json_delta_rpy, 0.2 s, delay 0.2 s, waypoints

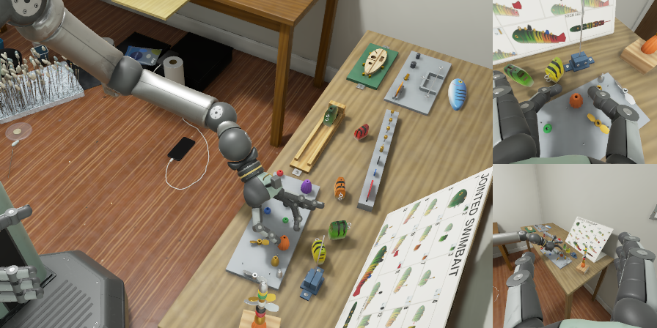R 478 -99 414, 55 83 -7, 83 -54 15, 126, tips 0 -75 145, 23 74 147, 0 74 147, -23 74 147. L 675 365 70, 79 -23 -57, -31 -95 -6, 41, tips 0 30 145, 23 -101 130, 0 -28 146, -23 -101 130. Base. Camera 971 -262 1075, -36 55 -75, 82 57 3

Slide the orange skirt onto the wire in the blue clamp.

{"right": {"position": {"x": 0.0, "y": -0.4, "z": -0.3}, "rotation": {"roll": 0.0, "pitch": -0.1, "yaw": 0.0}}, "left": {"position": {"x": -2.9, "y": 4.1, "z": -20.0}, "grip": 0.33, "thumb": {"thumb_x": 0.0, "thumb_y": -0.2, "thumb_z": 0.0}, "index": {"index_x": 0.0, "index_y": -1.5, "index_z": -0.8}, "middle": {"middle_x": 0.0, "middle_y": -0.7, "middle_z": -0.4}, "ring": {"ring_x": 0.0, "ring_y": -1.5, "ring_z": -0.8}}, "base": {"forward": -0.1, "left": 0.8, "turn_left": 0.0}}
